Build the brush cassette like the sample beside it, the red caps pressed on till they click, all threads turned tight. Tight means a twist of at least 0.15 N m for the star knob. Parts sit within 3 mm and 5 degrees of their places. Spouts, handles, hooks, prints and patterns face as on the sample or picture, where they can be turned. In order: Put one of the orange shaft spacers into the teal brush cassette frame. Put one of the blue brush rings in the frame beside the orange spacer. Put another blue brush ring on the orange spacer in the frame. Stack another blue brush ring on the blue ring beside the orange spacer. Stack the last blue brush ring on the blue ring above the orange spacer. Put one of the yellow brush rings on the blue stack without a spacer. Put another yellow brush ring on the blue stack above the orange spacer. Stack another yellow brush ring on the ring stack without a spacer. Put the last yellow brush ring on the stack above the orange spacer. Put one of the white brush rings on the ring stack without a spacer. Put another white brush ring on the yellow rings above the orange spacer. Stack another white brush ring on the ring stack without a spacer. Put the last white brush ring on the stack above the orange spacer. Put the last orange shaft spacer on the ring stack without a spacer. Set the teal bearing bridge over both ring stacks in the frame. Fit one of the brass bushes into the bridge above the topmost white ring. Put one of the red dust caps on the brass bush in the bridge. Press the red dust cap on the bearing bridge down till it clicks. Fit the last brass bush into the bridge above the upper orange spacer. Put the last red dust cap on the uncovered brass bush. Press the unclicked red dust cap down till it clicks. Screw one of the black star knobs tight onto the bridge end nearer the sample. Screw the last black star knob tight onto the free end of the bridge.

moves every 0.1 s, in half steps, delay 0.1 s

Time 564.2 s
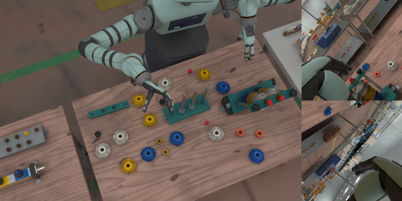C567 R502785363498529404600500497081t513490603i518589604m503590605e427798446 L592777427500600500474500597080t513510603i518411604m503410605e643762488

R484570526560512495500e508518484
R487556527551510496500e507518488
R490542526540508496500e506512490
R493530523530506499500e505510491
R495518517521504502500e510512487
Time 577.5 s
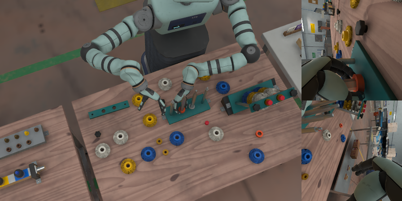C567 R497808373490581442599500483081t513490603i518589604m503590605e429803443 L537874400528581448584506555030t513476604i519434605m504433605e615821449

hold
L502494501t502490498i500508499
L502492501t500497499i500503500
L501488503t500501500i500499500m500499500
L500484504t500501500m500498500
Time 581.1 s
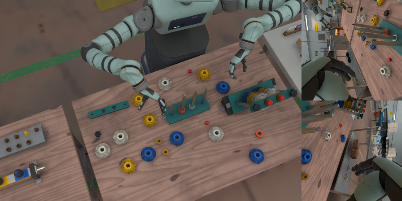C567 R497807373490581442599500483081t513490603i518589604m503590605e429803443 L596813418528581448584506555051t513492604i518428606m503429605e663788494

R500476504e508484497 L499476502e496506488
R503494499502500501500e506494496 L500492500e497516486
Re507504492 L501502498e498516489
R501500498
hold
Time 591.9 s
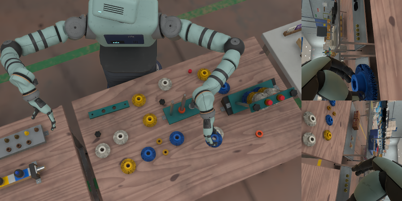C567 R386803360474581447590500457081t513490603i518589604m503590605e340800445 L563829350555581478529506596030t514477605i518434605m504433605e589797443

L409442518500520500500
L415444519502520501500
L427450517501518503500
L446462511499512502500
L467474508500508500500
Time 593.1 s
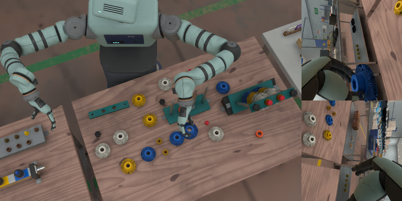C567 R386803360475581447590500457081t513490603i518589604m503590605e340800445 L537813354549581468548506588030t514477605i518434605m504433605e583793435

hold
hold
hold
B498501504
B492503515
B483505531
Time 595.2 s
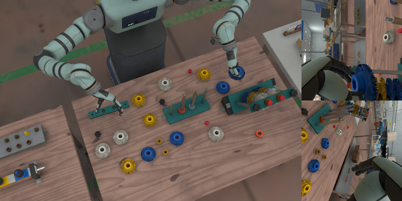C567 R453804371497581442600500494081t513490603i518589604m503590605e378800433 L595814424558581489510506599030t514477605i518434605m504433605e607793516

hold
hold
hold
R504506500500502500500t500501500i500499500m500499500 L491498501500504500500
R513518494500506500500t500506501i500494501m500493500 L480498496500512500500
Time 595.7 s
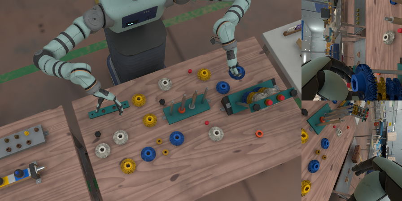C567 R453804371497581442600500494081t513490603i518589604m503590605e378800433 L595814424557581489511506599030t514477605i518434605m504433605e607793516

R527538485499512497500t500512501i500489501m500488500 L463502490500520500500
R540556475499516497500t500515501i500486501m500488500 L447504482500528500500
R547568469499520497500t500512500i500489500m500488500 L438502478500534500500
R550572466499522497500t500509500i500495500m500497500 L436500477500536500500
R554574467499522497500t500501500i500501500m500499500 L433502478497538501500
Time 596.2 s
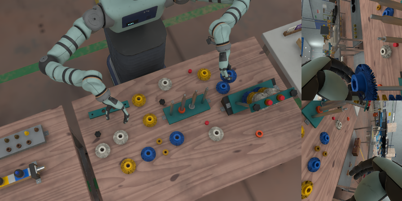C567 R461816365490581442598499482057t513505605i518574606m503575605e384806428 L584815419554581477531505595030t514477605i518434605m504433605e606795512

R554574467498522499500t500505500i500498500m500498500 L433502478497538501500
R554574465498522499500t501518498i500488499m500493499 L435500479500538500500
R554574465497522497500t500499500i500499500m500498500 L433500478500536500500
R554574465497522497500t500494500i500502500m500499500 L434502476499536502500
R554574465499522497500m500501500 L434502476499538502500
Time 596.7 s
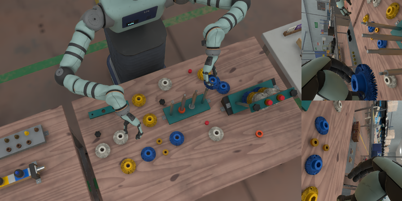C567 R475838355480581445592497462039t513517604i518566605m504570605e399819420 L565816412543581460562506578030t514477605i518434605m504433605e604799504

R554574465496522499500 L440506479500536500500
R552574466496522499500 L449510482500532500500
R543572472498520499500 L465514491498524499500
R531568480496518499500 L484514498497514501500
R516550491496514499500 L495508502499506502500
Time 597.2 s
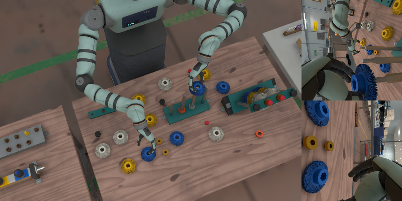C567 R489860345470581450582495444051t513508605i518571605m503571605e420830418 L550819406529581449583506555030t514477605i518434605m504433605e600803495

R505532498498508499500
R500514500
hold
hold
hold
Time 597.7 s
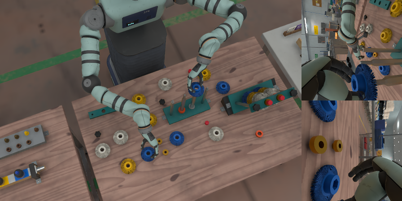C567 R492868343467581451578494438051t513507604i518571605m503571605e425834419 L549821405527581448585506553030t514477605i518434605m504433605e600805495

R499510504 L499510502500498500500
R499522502 L502524501501496498500
R499528502500502500500 L502542501
R499526502 L499556502500498500500
R499514502 L499562504
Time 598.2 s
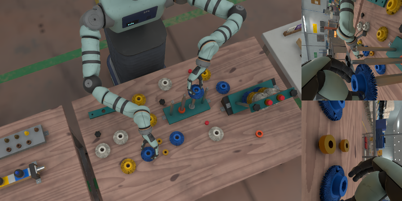C567 R492874344467581451578494437051t513507604i518571605m503571605e426836420 L550828405528581449584506555030t514477605i518434605m504433605e601808496

L499562504
L499574502
L499590502
L499598502
L499596502
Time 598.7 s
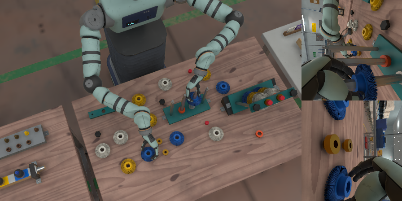C567 R492875343467581451578494437051t513507604i518571605m503571605e426837420 L550850405528581449583506555030t514477605i518434605m504433605e601820498

L499586504
L499572504
L499550502
L497528501
L497510501
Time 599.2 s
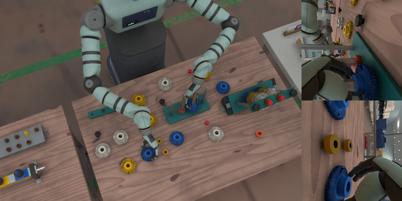C567 R492875343467581451578494437051t513507604i518571605m503571605e426837420 L550871405528581449583506555030t514477605i518434605m504433605e599833500

hold
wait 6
Rt502514500i500490500m500496500
Rt502515500
hold
Rt500506500
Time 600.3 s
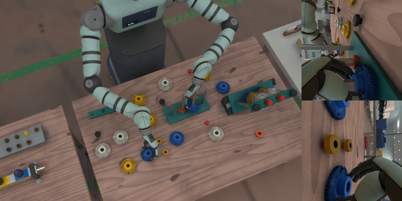C567 R492875343467581451578494437036t514517605i518564606m504568605e426837420 L550872405528581449583506555030t514477605i518434605m504433605e598834500

Rt500509499i500496499
Rt501512498i500493498
Rt501514497i500491498
Rt501515496i499488497
Rt501516495i499485497
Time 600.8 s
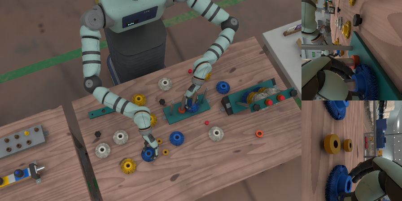C567 R492875343467581451578494437032t514522605i518564605m504567605e426837420 L550872405528581449583506555030t514477605i518434605m504433605e598834500

Ri499483497
hold
hold
R499484504 L499492502t499500500i500506499
R502468507501496498500 L499490502t500501500i500501500
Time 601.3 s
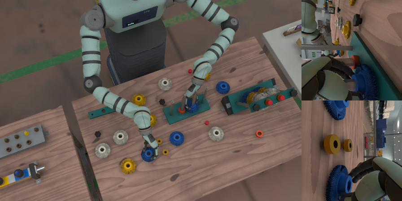C567 R492875343467581451578494437031t513522605i518564606m504567605e426837420 L550872405528581449583506555030t514477605i518434605m504433605e598834500

R513450522500484500500 L499488502i500499500m500499500
R522434538500474500500 L499484504t500500499i500498500m500498500
R530424550500468500500 L493480512t500501500i500497500m500497500
R536420557500466500500e483464489 L486480525t500502500i500497500m500496500
R539418560500466500500e491460490 L478478541t500512500i500493500m500492500
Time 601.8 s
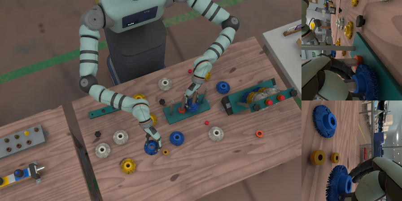C567 R497861350476581446588494452031t513522605i518564606m504567605e421832418 L550868406528581449583506555035t514479604i518432605m504432605e599832500

R541420561500466500500 L475476553t499512500i500495500m500495500
R543418560501468498500 L497482552500496500500t499510500i500498500m500499500
R541420559503470499500 L526492544500492500500i500502500m500502500
R543420560502472501500 L558500540500488500500m500503500
R545422560500472500500 L581506540500484500500
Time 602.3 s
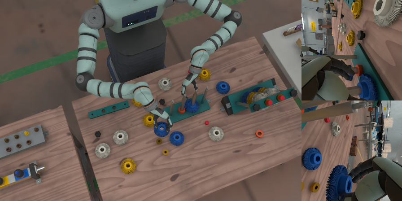C567 R509840366494581442598494481031t513522605i518564606m504567605e421822416 L549864418530581449582506557052t513492605i518427605m503427605e603830508

R547424561500474500500 L590508539500482500500
R548428564500476500500 L591506536500482500500
R550438569501478498500 L593504532500480500500
R551452573501478498500 L592504529500480500500
R549478573500480500500 L587502523501482498500
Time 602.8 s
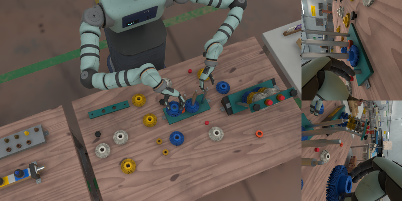C567 R523821384508581442600494505031t513522605i518564606m504567605e429812415 L574867428538581455571506570051t513492605i518429605m503429605e610823527

R544502569502484501500 L579498518501482498500
R532510551502490501500 L556498511500486500500
R518512531500494500500 L530500505500492500500
R506506513 L512500502
R498500506501498498500 L501498503501498498500
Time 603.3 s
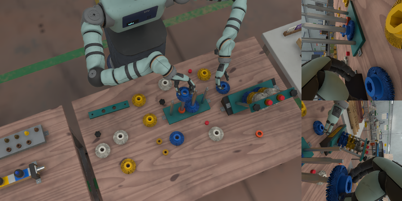C567 R534820399515581443598494517031t513522605i518564606m504567605e437811416 L592868433543581460561506579051t513492605i518429605m503429605e611817536

L497496501
hold
hold
hold
R496496500
L495496502
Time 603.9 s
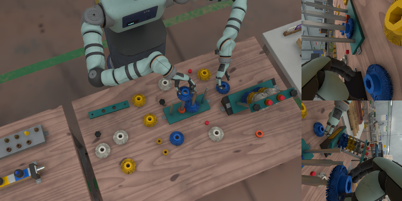C567 R534821400516581444598494518031t513522605i518564606m504567605e437811416 L593868433544581461560506580051t513492605i518429605m503429605e611817536

R496498500
hold
hold
hold
R499504502500504500500 L498510499
R499518502500506500500 L498524499
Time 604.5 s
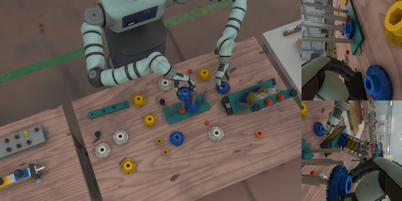C567 R534821399516581444598494518031t513522605i518564606m504567605e437811415 L592868433544581461560506580051t513492605i518429605m503429605e611817536

R499540502 L498528499
R497554501 L497526501
R497558501 L497516501
R497558503 L497502501
R497570503
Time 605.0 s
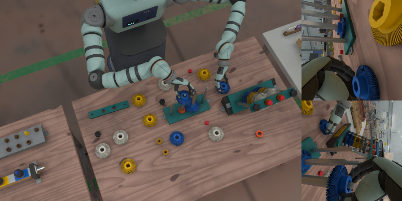C567 R534833399514581443599494516031t513522605i518564606m504567605e436819416 L593875432544581461560506580051t513492605i518429605m503429605e610822535

R497584501
R497592501
R496592500
R495582502
R497568503
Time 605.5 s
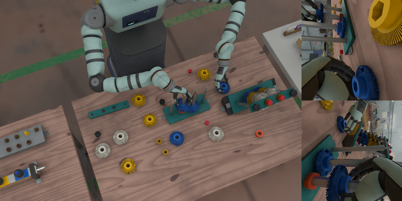C567 R534856399514581443599494516031t513522605i518564606m504567605e433833419 L593875432544581461560506580051t513492605i518429605m503429605e610822535

R497546501
R497524501
R497510501
hold
hold
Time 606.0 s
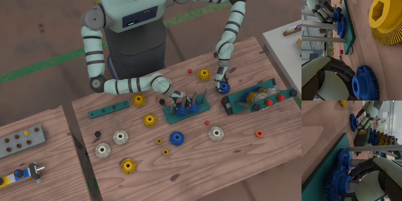C567 R534868399514581443599494516031t513522604i518564606m504567605e433840422 L593875432544581461560506580051t513492605i518429605m503429605e610822535

Lt501495500i500506500m500505500
Lt502485500i500510500
hold
hold
Lt501494499i499503500
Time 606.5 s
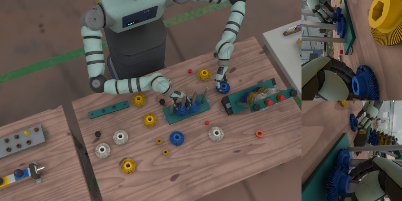C567 R534868399514581443599494516031t513522604i518564606m504567605e433840422 L593875432544581461560506580034t514482605i518437605m504433605e610822535

Lt501491499i499506500
Lt501489498i499509500
Lt501487497i499512499
Lt501487496
Lt500487496
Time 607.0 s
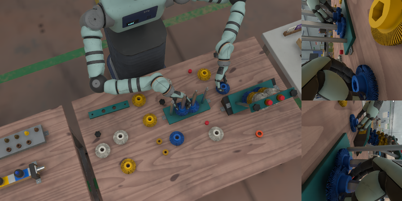C567 R534868399514581443599494516031t513522604i518564606m504567605e433840422 L593875433544581461560506580031t515479605i517436606m504433605e610822535

hold
hold
R497494501t500501500i500491499 L497484501
R497492501t500499500i500499500 L494466500500502500500
R497486501i500501500m500501500 L481440493500506500500
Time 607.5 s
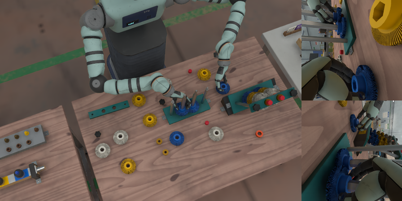C567 R534868399514581443599494516031t513522605i518564606m504567605e433840422 L593874433544581461560506580031t514478604i517435607m504433605e610822535

R494482504t500500499i500502500m500502500 L468418488500510500500
R492480516t500499500i500502500m500503500 L459406484500512500500
R490478532t500498500i500503500m500504500 L458402481500512500500
R486474552t500488500i500507499m500508500 L455402483500514500500
R479468569500494500500i500504499m500506500 L455400483500514500500
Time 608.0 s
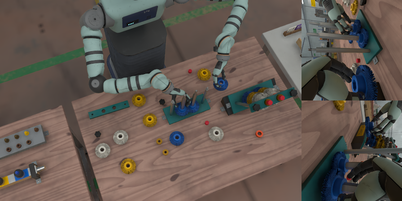C567 R533864403514581443599494516037t513519605i518567606m503570605e432839421 L585853428540581457567506574031t513478604i517435607m504433605e611811531

R469460574500482500500m500502500 L458400481499514502500
R458452565500472500500m500498500 L456400481497514501500
R446446524500470500500m500496500 L453404477498514499500
R438444478500472500500 L450416470500512500500
R434458442502476501500t499499500 L436442456500512500500
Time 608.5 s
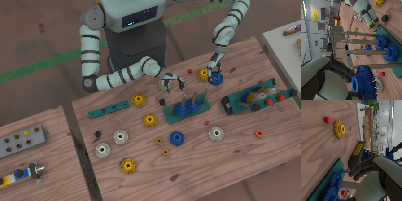C567 R524853418524580446594494533051t513508604i518571605m503573605e422834419 L573826423534581452576506564031t513478604i517435607m504433605e609803521

R434478421502482501500 L423466444500514500500
R439504414500488500500 L420486441500514500500
R445526414500492500500 L426498448498512499500
R458542415500498500500 L449506465497508501500
R475548415498504499500 L472510483497504501500
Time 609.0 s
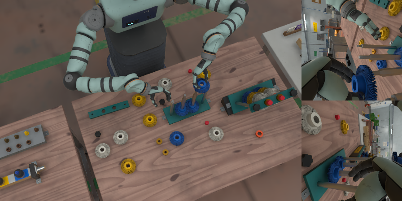C567 R508851398532581451588494547051t513508604i518571605m503571605e404827420 L553819408528581449583505555031t513478604i517435607m504433605e602804498

R506544414498510499500 L490508494
R535532415500514500500
R562518423499520502500
R579508434497526501500
R581508446497530501500
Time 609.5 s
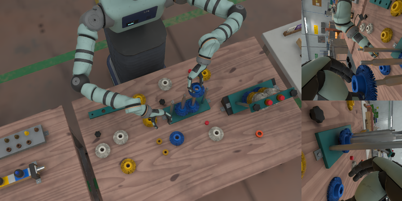C567 R512862373527582449592493538051t512508604i518571605m503571605e415832419 L549821405527581448584506553031t513478604i517435607m504433605e600805495

R571514457497532501500
R546518475496524500500 L499496504500502500500
R523518492496514499500
R509508499498508499500
hold
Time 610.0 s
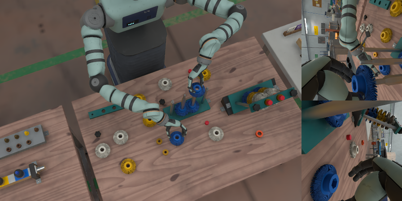C567 R527867363515581443598494517051t512508604i518571605m503571605e435832419 L550821405526581447585506552031t513478604i517435607m504433605e600806495

hold
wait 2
L499498502
R500496504
hold
hold
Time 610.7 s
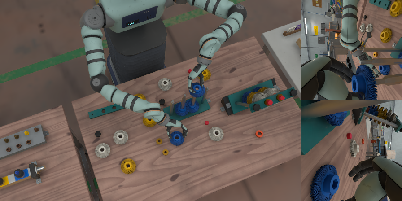C567 R527868363514581443599494515051t512508604i518571605m503571605e436833419 L550821405526581447585506553031t513478604i517435607m504433605e600806495

hold
R497510503 L499504504500502500500
R497524503 L500514506500506500500
R499530504 L500534506
R499528504501502498500 L499552504500502500500
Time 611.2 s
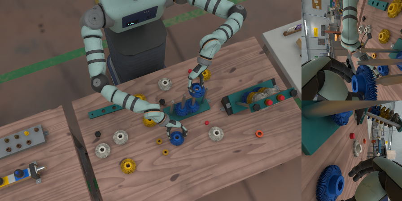C567 R527872363514581443599494515051t512508604i518571605m503571605e436834420 L550824406525581447586507550031t513478604i517435607m504433605e601807496

R499514504 L497556501
L497554501
R497496503 L497564501
L499578504
L499586504
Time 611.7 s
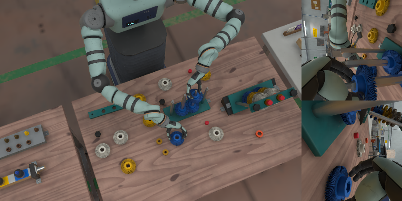C567 R527875363514581443599493514051t512508604i518571605m503571605e436836421 L550841406525581447586506550031t513478604i517435607m504433605e601816498

L499588502
R499496502 L499578502
L499562502
L499542502
L499524502
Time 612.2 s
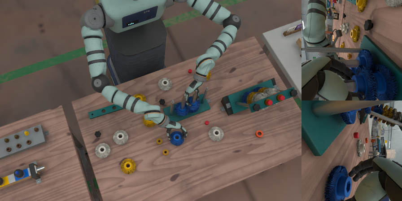C567 R527875363514581443599493514051t512508604i518571605m503571605e436836421 L550863406525581447586507550030t513477604i517435607m504433605e600829500

L499510504
hold
hold
hold
Rt502513500i500490500m500495500
Rt502515500
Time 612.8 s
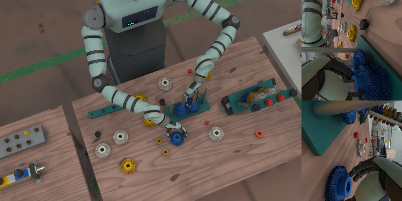C567 R527875363514581443599493514051t512508604i518571605m503571605e436836421 L550865406525581447586507550030t513477604i517435607m504433605e599832501

hold
hold
Rt501508499i499495500
Rt501511499i499492500
Rt501514498i499490500
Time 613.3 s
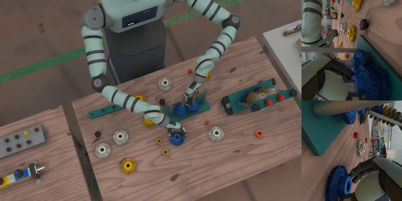C567 R527875363514581443599493514033t514520605i518564605m504567605e436836421 L550865406525581447586507550030t513477604i517435607m504433605e599832501

Rt501515497i499487499
Rt502516496i499485498
Rt501514496
hold
hold
R499484504 L499494502t499500500i500506499
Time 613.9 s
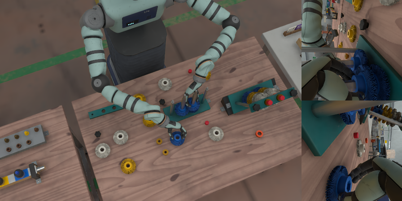C567 R527875363514581443599493514031t514522605i517564607m504567605e436836421 L550865406525581447586507550030t513477604i517435607m504433605e599832501

R498466506499498502500 L499492502t500499500i500501500
R499438513499496502500 L499488502t500501500i500499500m500499500
R502414522500494500500 L499484504t500501500i500498500m500498500
R504402529500494500500 L493480512t500502500i500498500m500497500
R505398536500494500500 L488478525t500502500i500497500m500496500
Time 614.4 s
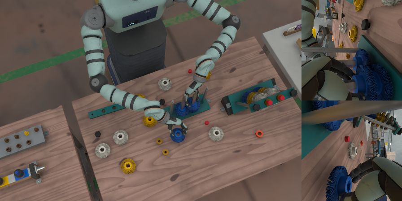C567 R528863365515581443598494517031t513522605i517564607m504567605e434831418 L550864406525581447586507550034t513479605i517433607m504433605e600831500

R504396538500494500500 L481476544t500511500i500493499m500492500
R505396543500494500500 L474474561t500511500i500495499
R507400548500494500500 L490472571t500509500i501498499m500497500
R508402550 L517474573i501501500m500501500
R510408557500496500500 L549480566i501501500m500504500
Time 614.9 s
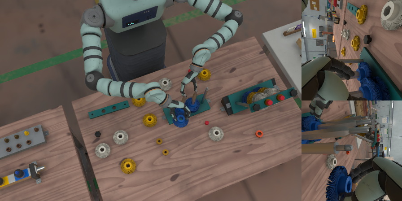C567 R530835376518581444597494522031t513522605i517564607m504567605e432817415 L546857419525581447586506550051t513490605i517427606m503425605e604827507

R511418566502494501500 L575486555i500501500
R513448576 L581488546
R514478580501498498500 L572488541
R510500562501498498500 L550490532
R503510536 L528492522501500498500
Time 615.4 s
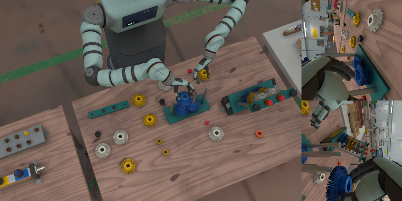C567 R533819395520581444597494526031t513522605i517564607m504567605e434807415 L564854434524581447586507550051t513492605i518428606m503428606e611814530

R501508515 L511496511
hold
R497498501500498500500
hold
L497496501
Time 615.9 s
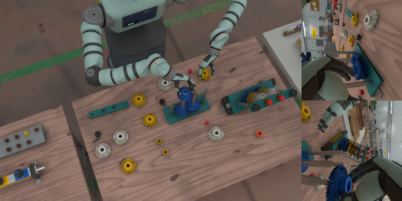C567 R534821399520581445596494527031t513522605i517564607m504567605e434808415 L568853436525581447586506550051t513492605i518429606m503428606e611810534

hold
hold
R496496500
hold
R496498500
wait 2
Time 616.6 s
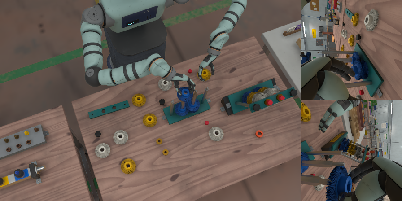C567 R534821399520581445596494527031t513522605i517564607m504567605e434808415 L568853436525581447586506550051t513492605i518429606m503428606e611810534

hold
R497508503
R498524506
R499544504
R497558501
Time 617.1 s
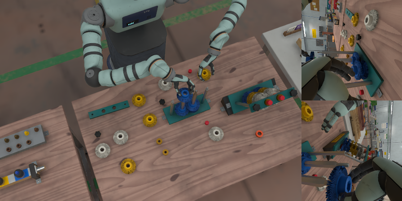C567 R534825400520581445596494527031t513522605i517564607m504567605e434810415 L568853436525581447586506550051t513492605i518429606m503428606e611810534

R497562501
R497568503
R497580503
R497592501
R497590501
